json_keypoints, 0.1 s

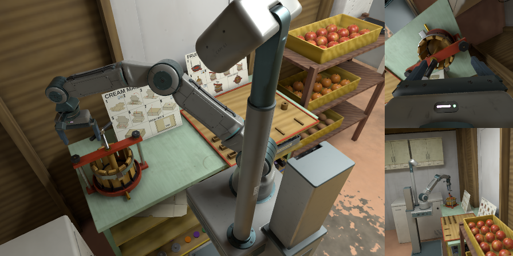R 483 481 300, 0 -1 -100, 38 93 0, 110. Base. Camera -379 450 1005, 66 -33 -67, -49 -87 -5
{"arm": {"points": [482.6, 481.8, 420.0, 458.5, 421.0, 300.3, 507.5, 541.4, 299.8]}, "base": [0.0, 0.0, 0.000]}

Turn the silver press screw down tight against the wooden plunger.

{"arm": {"points": [515.9, 498.9, 418.1, 498.6, 436.7, 297.8, 534.2, 561.7, 298.3]}, "base": [0.0, 0.0, 0.001]}
